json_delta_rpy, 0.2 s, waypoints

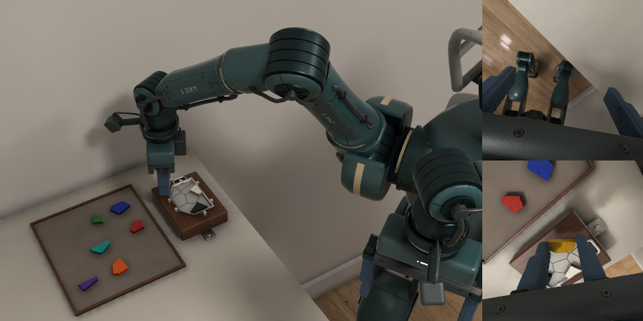R 194 -568 68, 0 -1 -100, -86 -51 0, 33. L 412 -59 275, 0 0 -100, 0 -100 0, 110. Base. Camera 956 -29 984, -66 -32 -68, -45 89 0

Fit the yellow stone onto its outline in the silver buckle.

{"right": {"position": {"x": -25.4, "y": 21.3, "z": -2.2}, "rotation": {"roll": 0.4, "pitch": 0.2, "yaw": -21.6}, "grip": 0.27}, "left": {"position": {"x": 0.1, "y": -0.1, "z": 0.0}}, "base": {"forward": -0.2, "left": 0.1, "turn_left": 0.0}}
